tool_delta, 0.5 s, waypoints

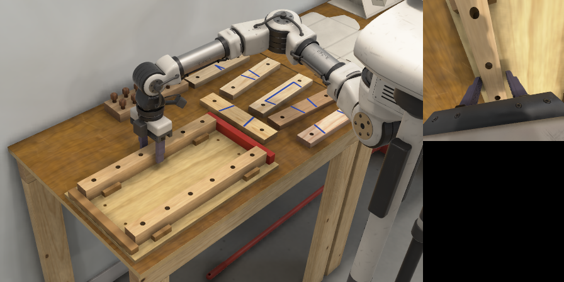R -117 955 1133, 0 100 -1, 70 0 -72, 54. Base. Camera 994, 3 63 78, 100 -4 0

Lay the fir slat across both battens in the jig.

R500500473500500500500
